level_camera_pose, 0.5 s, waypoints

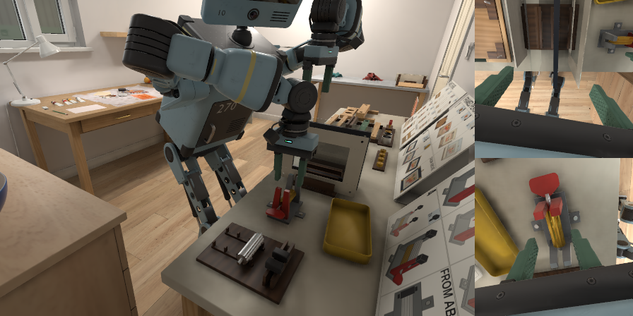R 140 319 581, 3 100 -1, -85 3 52, 48. L 235 134 782, 0 100 0, -69 0 -72, 110. Base. Camera 421, 1 42 91, 100 -3 0
R535580395503600499415503552048 L559533445500600500431500428110 B500500500

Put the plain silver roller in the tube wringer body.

R515577361500600500415501552048
